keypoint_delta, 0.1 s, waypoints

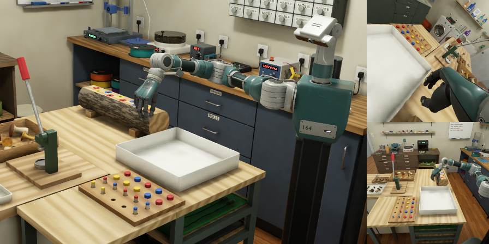R -99 661 1865, 1 100 2, -51 2 -86, 26, tips 15 26 124, 24 67 126, 6 67 125, -10 41 66, -21 39 59. Base. Camera 800, 2 34 94, 100 -6 0

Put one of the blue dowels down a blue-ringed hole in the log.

R507512420496501496501500503t500500500i500500500m500500499r500500500l500500499 B500500500
